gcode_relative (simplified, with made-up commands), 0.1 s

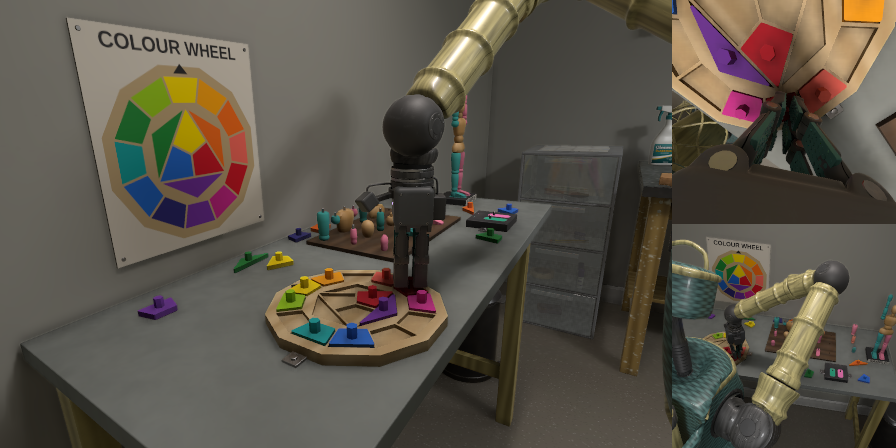R 485 152 43, 1 0 -100, 77 -63 0, 8. Base. Camera 62 570 297, 80 -53 -27, -56 -83 -4

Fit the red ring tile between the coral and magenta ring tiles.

G91 G1 X0.0 Y0.0 Z0.0 A0.0 B0.0 C0.0 S19.9
